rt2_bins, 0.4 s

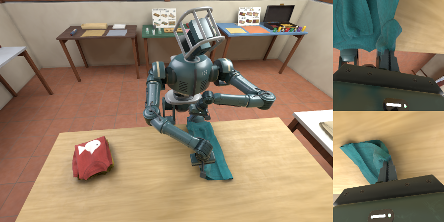R 551 -34 74, -12 16 -98, -5 -99 -16, 3. L 260 -28 115, -12 -33 -94, 4 -94 33, 3. Base. Camera 908 -269 842, -71 9 -70, 12 99 1

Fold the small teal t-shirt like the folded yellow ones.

0 128 112 127 129 117 186 252 128 101 125 145 125 145 253 128 128 128
